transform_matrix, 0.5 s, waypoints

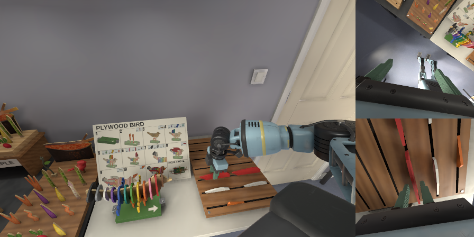R 431 -387 39, 0 0 -100, -94 33 0, 28. L 344 304 460, 0 0 -100, 0 -100 0, 110. Base. Head -28 32. Camera 143 -43 600, 74 -40 -53, -48 -88 0
right matrix: -0.333 -0.943 -0.003 0.431 -0.943 0.333 -0.004 -0.387 0.005 0.001 -1.000 0.039; gripper: 0.028
left matrix: 1.000 0.002 0.003 0.344 0.002 -1.000 0.001 0.304 0.003 -0.001 -1.000 0.460; gripper: 0.110
base: 0.000 0.000 0.000
head: -0.497 0.561

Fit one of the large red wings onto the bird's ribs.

right matrix: -0.333 -0.943 -0.002 0.431 -0.943 0.333 -0.004 -0.387 0.004 0.000 -1.000 0.033
left matrix: 1.000 0.002 0.003 0.344 0.002 -1.000 0.000 0.304 0.003 0.000 -1.000 0.460
